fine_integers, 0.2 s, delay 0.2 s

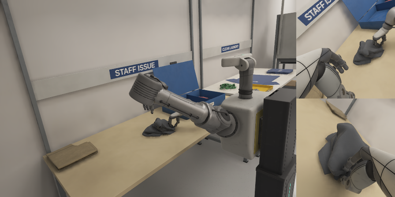R 682 -118 818, 9 9 -99, 70 70 13, 0, tips 18 48 130, 24 63 135, 6 65 135, -12 62 132. L 541 234 1123, 0 0 -100, -91 42 0, 58, tips 12 -14 134, 25 -88 135, 7 -88 135, -12 -89 131. Base. Camera -348 971 1549, 74 -60 -29, -65 -75 -11
68243,-11788,81816,11793,28526,1788,6,1840,4767,13044,2408,6284,13476,610,6502,13484,-1167,6173,13197,54056,23405,112293,16881,-26467,17,5850,1248,-1353,13430,2498,-8821,13521,672,-8825,13538,-1164,-8888,13139,0,0,0

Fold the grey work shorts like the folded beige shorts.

68088,-11815,84093,11755,28465,1980,0,1941,6364,12336,2288,4885,12976,622,5562,13154,-1165,5931,13128,54112,23376,112270,16882,-26470,6,5887,1283,-1370,13432,2493,-8765,13522,666,-8773,13540,-1158,-8831,13142,1,9,1
